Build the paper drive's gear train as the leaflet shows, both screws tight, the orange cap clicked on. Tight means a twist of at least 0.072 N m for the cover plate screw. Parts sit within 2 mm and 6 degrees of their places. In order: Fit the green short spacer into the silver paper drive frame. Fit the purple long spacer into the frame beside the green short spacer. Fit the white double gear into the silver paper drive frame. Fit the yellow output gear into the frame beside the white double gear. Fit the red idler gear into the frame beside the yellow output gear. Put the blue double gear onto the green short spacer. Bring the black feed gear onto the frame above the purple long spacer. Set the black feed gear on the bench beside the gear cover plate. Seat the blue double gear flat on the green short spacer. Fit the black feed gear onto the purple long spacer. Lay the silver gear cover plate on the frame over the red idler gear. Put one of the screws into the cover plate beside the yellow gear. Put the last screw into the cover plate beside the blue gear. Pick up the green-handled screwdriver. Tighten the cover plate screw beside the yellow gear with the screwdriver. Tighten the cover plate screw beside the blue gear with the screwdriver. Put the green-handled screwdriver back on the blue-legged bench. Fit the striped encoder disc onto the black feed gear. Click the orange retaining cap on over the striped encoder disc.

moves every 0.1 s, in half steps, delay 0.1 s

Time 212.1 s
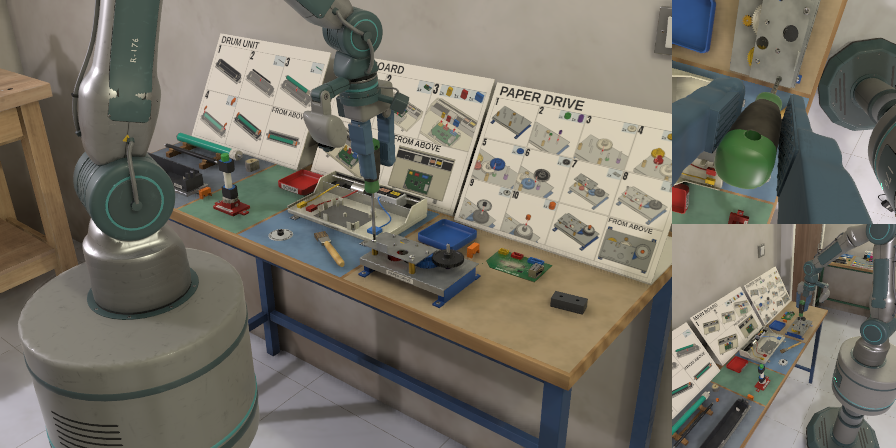C527 R505633555508600504427509432031e435511515

R482500509502604501500
R483500510503606503500
R485500513504608503500
R488500516502608502500
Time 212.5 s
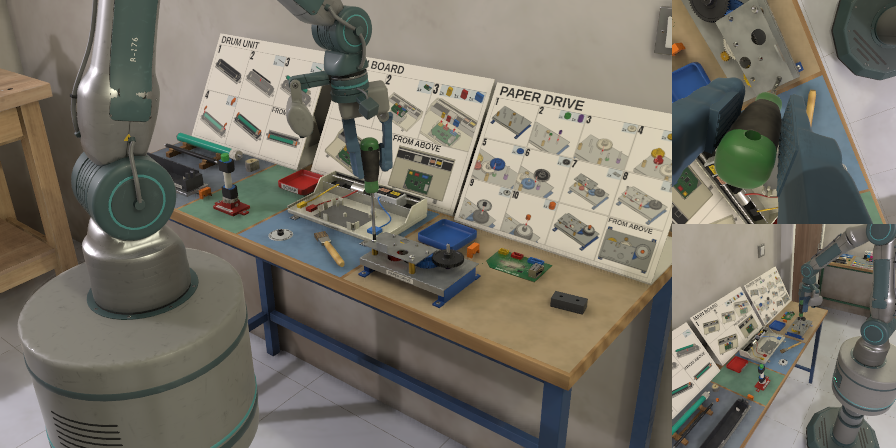C527 R502633557509600499401509490031e434511517

R491500516502606502500
R496500517503606501500
R500500517503608500500
R505500515503608500500
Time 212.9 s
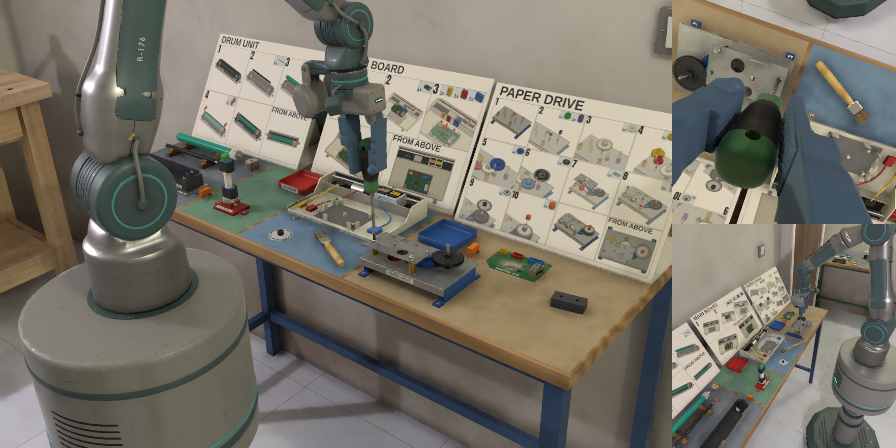C527 R501633561505600492432509572031e436512521

R506502513503606499500
R509502510503606499500
R511502508502608500500
R514502505502608500500
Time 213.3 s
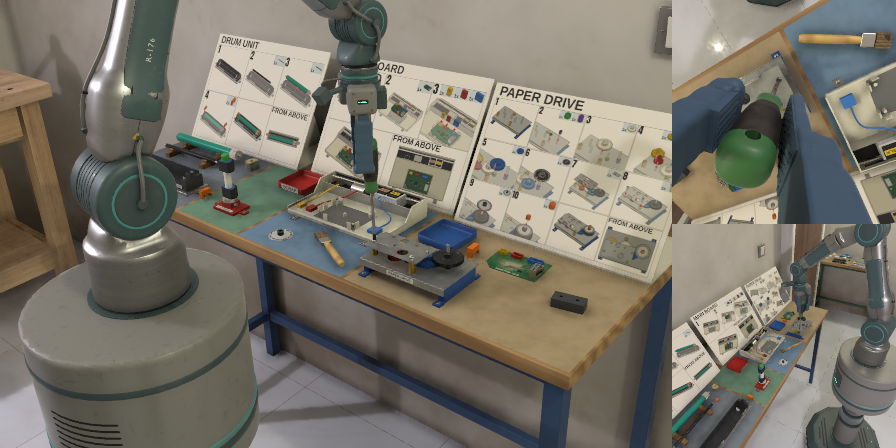C527 R503633564498600492505508600031e441514524

R515502500500608500500
R514502497499608498500
R515502493499606498500
R513502490500606500500
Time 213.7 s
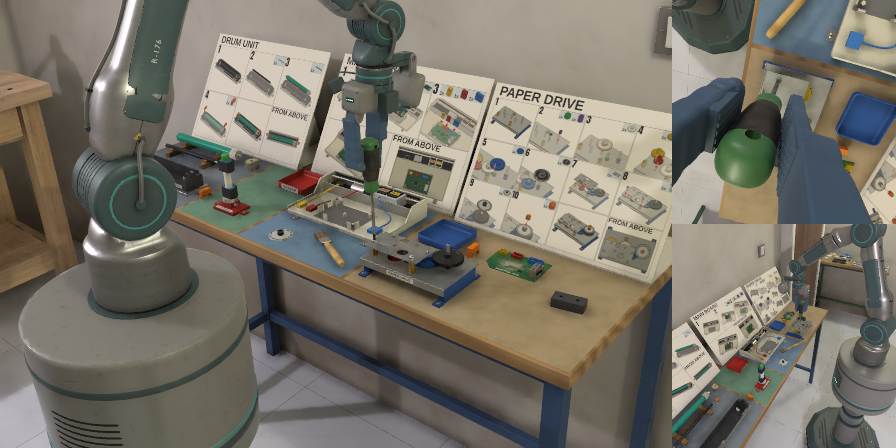C527 R506633565493600497576508565031e445515524

R512502486500608500500
R509502484500608500500
R506502483500608502500
R502502482500604502500
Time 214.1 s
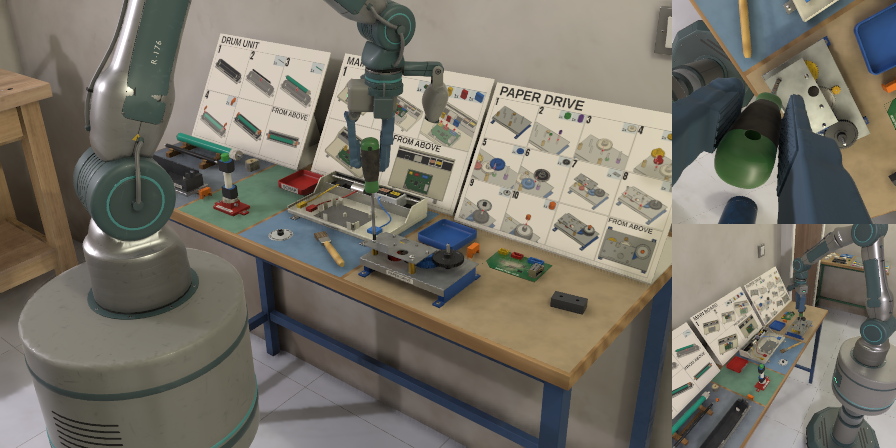C527 R510633563492600503599508490031e446515522

R499502484498584501500
R496502488498560501500
R497502492498532501500
hold
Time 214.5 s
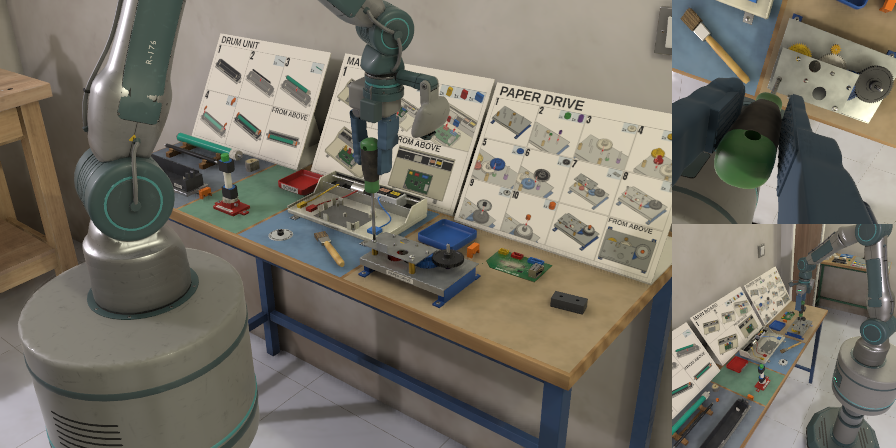C527 R511633560496600507574508433031e444514520

R497502497499502501500
hold
hold
R494496497
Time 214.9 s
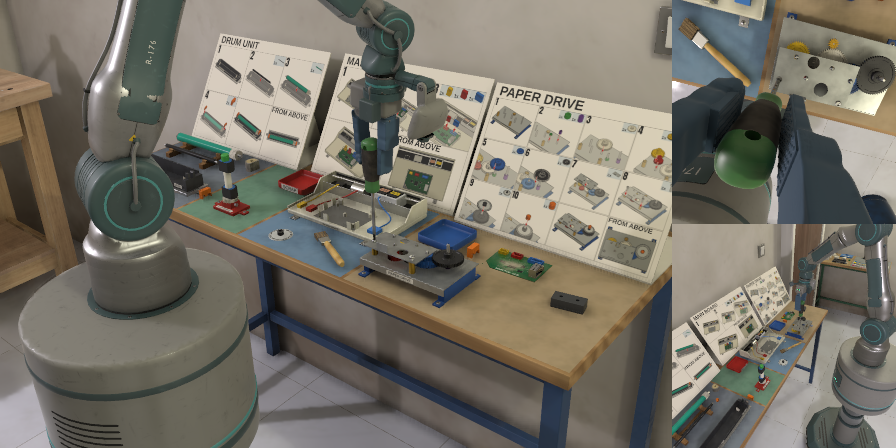C527 R511633560496600507570508430031e444514520

R494492497
R496488499
R497488500500496500500
R497492503500478500500
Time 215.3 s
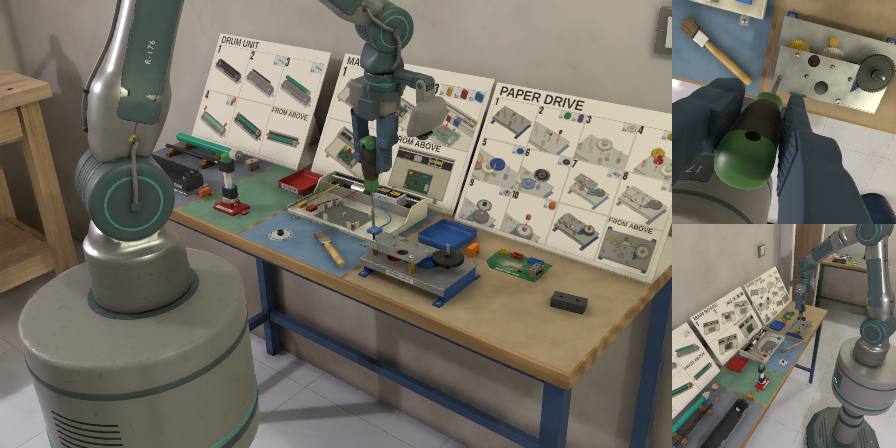C527 R510632560496600507571508430031e444514519

R497494506500454500500
R495496510500426500500
R493498515500404500500
R487498515500396500500
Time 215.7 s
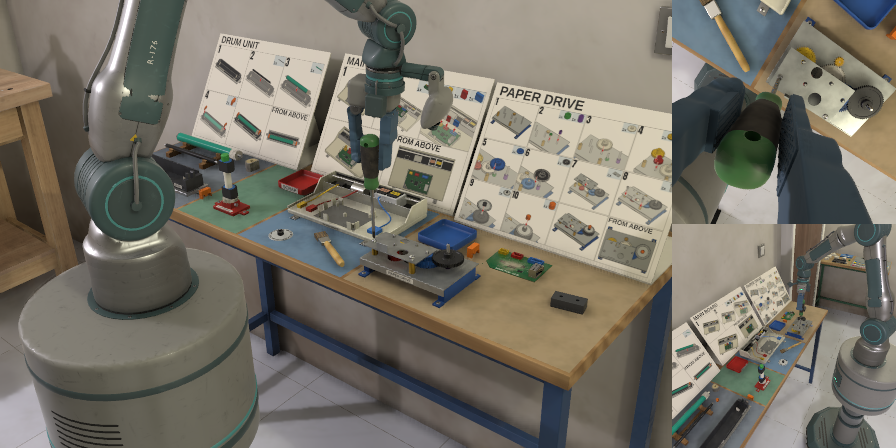C527 R510631561493600505590508457031e445515521

R485498512500394500500
R482496509500394498500
R481496507500396498500
R480496503500394500500
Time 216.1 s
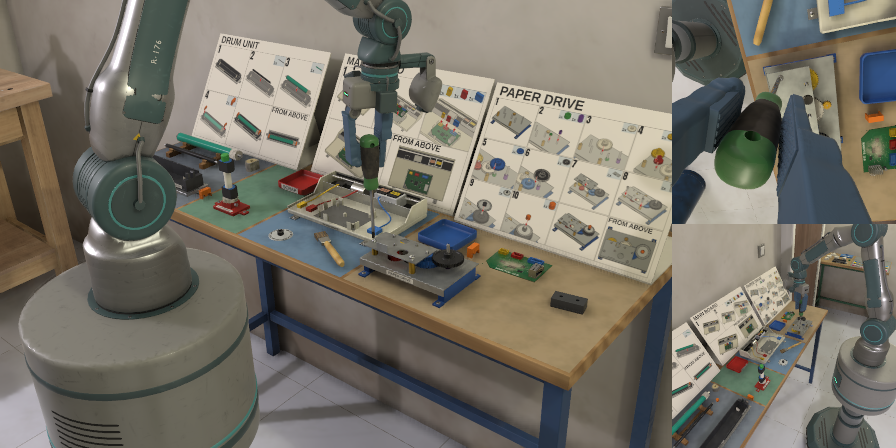C527 R507632564492600498589508544031e445515523

R481498500500394500500
R482498496500394500500
R480498492500394500500
R482496488500394500500
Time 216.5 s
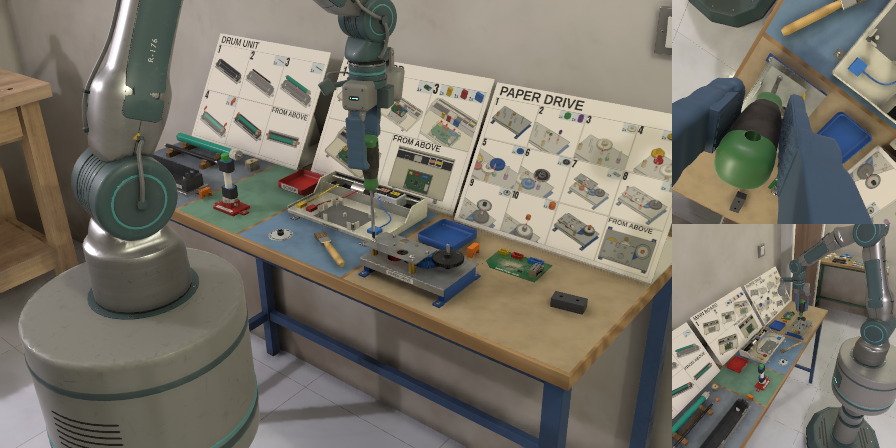C527 R504632564496600493530508595031e442514524

R485496487498394500500
R488496484498394500500
R489498482498394500500
R493496482501394498500
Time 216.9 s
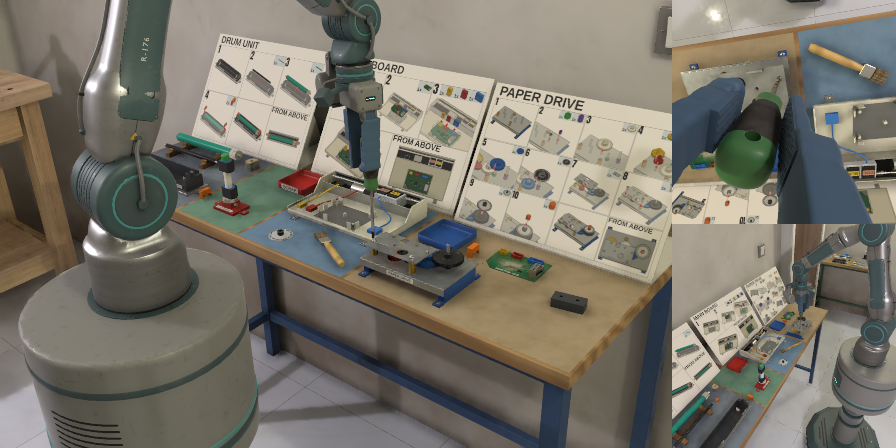C527 R501632562502600492452508587031e438513522

R498496482498394499500
R502496482499394499500
R505498482499394498500
R506496483497394499500
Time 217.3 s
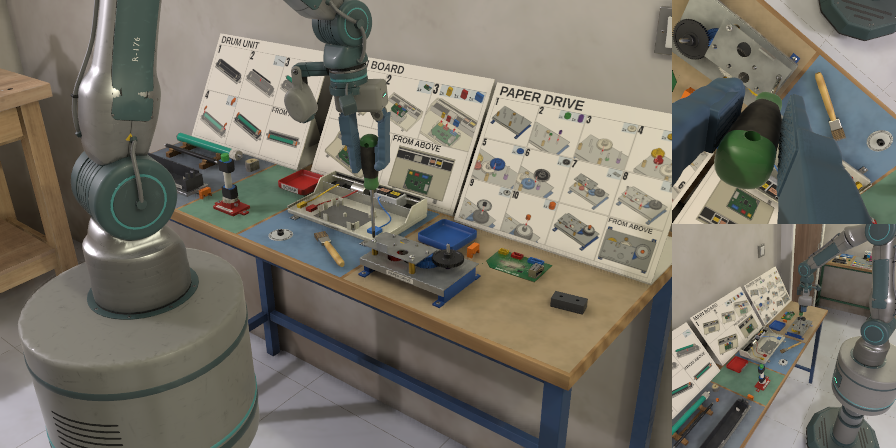C527 R501632558507600496404508526031e434511518

R510496486498394498500
R512498490498394500500
R515498491498398500500
R512496494499416497500
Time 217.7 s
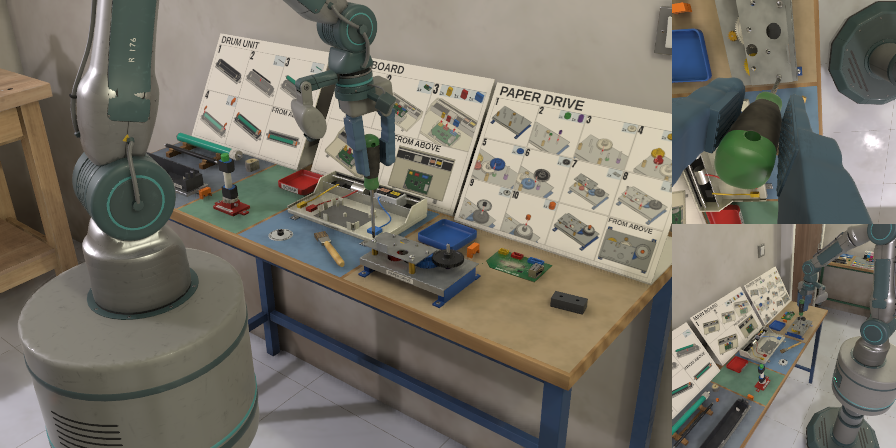C527 R504632556508600502414508449031e433511515

R508496496501438498500
R501498499500466500500
hold
R497498500
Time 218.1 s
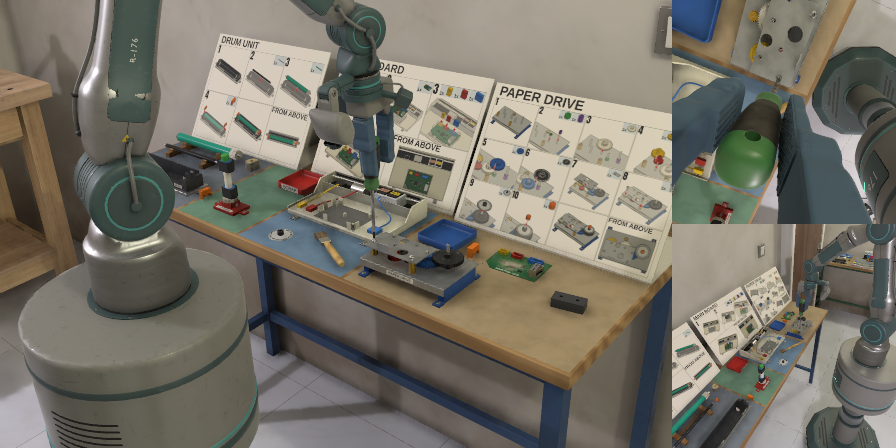C527 R506632555506600505440508420031e435511515

hold
hold
R497502500
R497506500502498499500
R497506500
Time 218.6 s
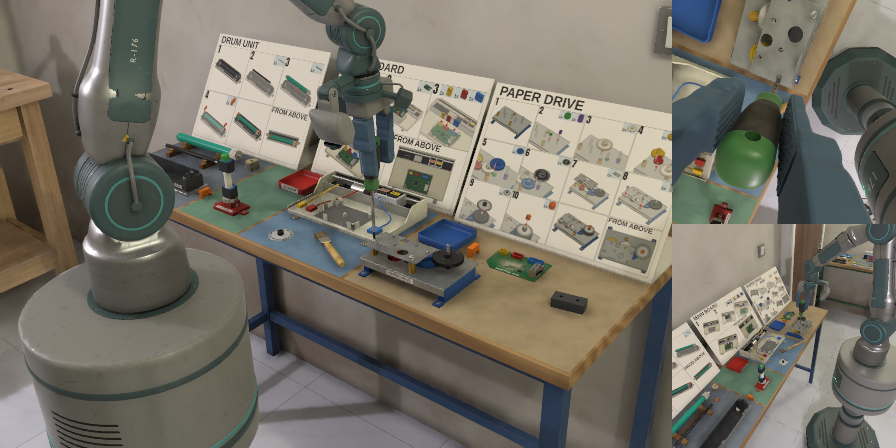C527 R506632555506600505440508421031e435511515

R496502498500504500500
R493500498500522500500
R489500499500544500500
R486500502501572502500
